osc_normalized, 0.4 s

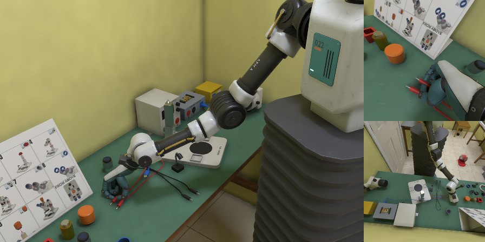R 569 -336 718, 15 39 -91, 77 -62 -14, 2, tips 17 34 106, 18 57 108, 6 43 74, -10 40 66, -22 39 59. Base. Camera 657 604 1570, -30 -81 -51, -93 37 -4

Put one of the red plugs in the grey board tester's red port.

[0.001, 0.000, -0.002, 0.000, 0.000, 0.000, 1.00, 0.007, 0.066, -0.027, 0.004, -0.031, -0.032, 0.000, 0.000, -0.020, 0.000, 0.000, -0.016, 0.005, 0.000, -0.018, 0.000, 0.000, 0.000]
